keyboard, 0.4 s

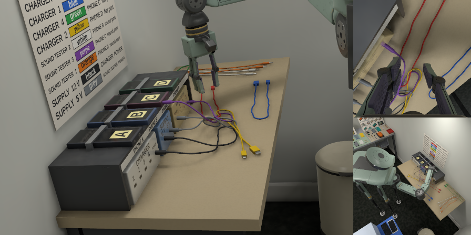R 10 470 1378, 4 100 1, 92 -4 40, 42. Base. Camera 1360, -6 38 92, 99 17 0

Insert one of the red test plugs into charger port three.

> d25 f10 w80 e13 j1
